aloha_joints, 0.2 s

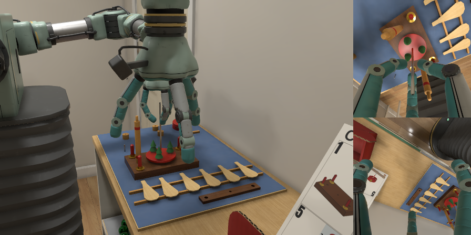R joints -5 124 7 122 -86 87 96, 336 -400 270, 0 0 -100, 0 100 0, 142, tips 0 -82 147, 71 41 147, -71 41 147. L joints 98 9 -95 95 -115 103 -36, 457 -33 162, 0 0 -100, 0 -100 0, 22, tips 0 19 146, 16 -9 147, -16 -9 147. Torso joints 365. Base. Camera 179 -814 447, 37 87 -32, 92 -39 0
[1.710, 0.155, -1.657, 1.665, -2.010, 1.800, -0.634, 0.15, 0.000, 0.019, 0.146, 0.016, -0.009, 0.147, -0.016, -0.009, 0.147, -0.084, 2.164, 0.121, 2.134, -1.493, 1.523, 1.674, 1.00, 0.000, -0.082, 0.147, 0.071, 0.041, 0.147, -0.071, 0.041, 0.147, 0.365, 0.000, 0.000, 0.000]

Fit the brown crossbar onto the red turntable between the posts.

[1.710, 0.155, -1.657, 1.664, -2.010, 1.800, -0.635, 0.20, 0.000, 0.021, 0.146, 0.019, -0.011, 0.147, -0.019, -0.011, 0.147, -0.085, 2.164, 0.121, 2.134, -1.492, 1.523, 1.674, 1.00, 0.000, -0.082, 0.147, 0.071, 0.041, 0.147, -0.071, 0.041, 0.147, 0.365, 0.000, 0.000, 0.000]
